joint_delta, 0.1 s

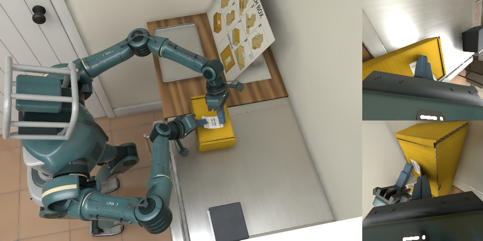R joints 118 26 -114 118 -136 54 17, 521 -3 95, 78 32 -54, -57 1 -82, 0. L joints 102 17 -95 61 121 -67 11, 595 -5 89, 10 -54 -84, -51 -75 43, 0. Torso joints 253. Base. Camera 373 -557 1262, 5 44 -89, 98 -18 -3

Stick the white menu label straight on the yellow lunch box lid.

R509500503491522494484518 L497498498498499500499500 B500500500
